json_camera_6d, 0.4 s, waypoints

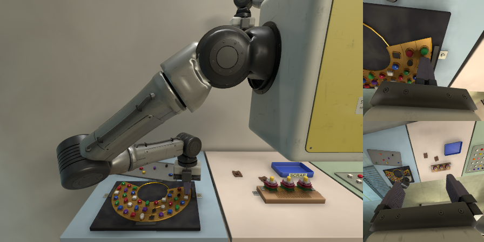R 253 -328 815, -1 97 25, 100 0 2, 94. L 21 248 695, 0 97 26, 100 3 -9, 0. Camera 456, 1 -97 -25
{"right": {"position": [0.253, -0.328, 0.815], "rotation": [-0.021, -0.254, 0.967, 1.000, 0.002, 0.022], "gripper": 0.094}, "left": {"position": [0.021, 0.248, 0.695], "rotation": [0.094, -0.254, 0.962, 0.996, 0.026, -0.091], "gripper": 0.000}}

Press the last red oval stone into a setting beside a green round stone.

{"right": {"position": [0.254, -0.328, 0.815], "rotation": [-0.021, -0.254, 0.967, 1.000, 0.000, 0.022], "gripper": 0.094}, "left": {"position": [0.021, 0.239, 0.692], "rotation": [0.092, -0.253, 0.963, 0.996, 0.029, -0.088], "gripper": 0.021}}
